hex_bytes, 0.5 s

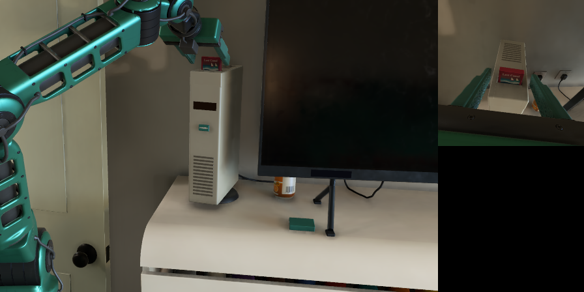R -22 93 1230, 26 46 85, 96 0 -29, 77. Camera 478, 1 25 97, 100 -3 0

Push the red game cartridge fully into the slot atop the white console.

88B80A485800800800650
